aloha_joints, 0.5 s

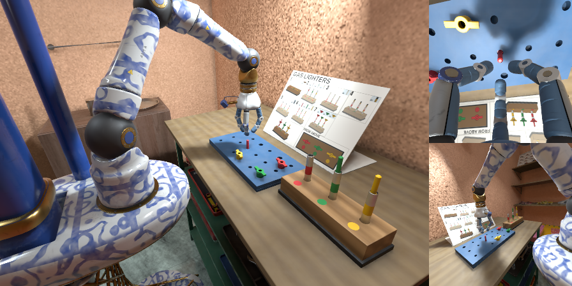R joints -44 34 -36 99 24 55 -52, 513 139 102, 0 0 -100, 64 77 0, 25, tips 0 -21 146, 18 11 146, -18 10 147. Torso joints 527. Base. Camera 102 -544 456, 33 83 -45, 92 -40 -6
[-0.760, 0.588, -0.628, 1.722, 0.411, 0.967, -0.907, 0.18, 0.000, -0.021, 0.146, 0.018, 0.011, 0.146, -0.018, 0.010, 0.147, 0.527, 0.000, 0.000, 0.000]

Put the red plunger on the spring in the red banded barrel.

[-0.750, 0.604, -0.612, 1.740, 0.424, 0.932, -0.916, 0.18, 0.000, -0.021, 0.146, 0.018, 0.011, 0.146, -0.018, 0.011, 0.147, 0.527, 0.000, 0.000, 0.000]
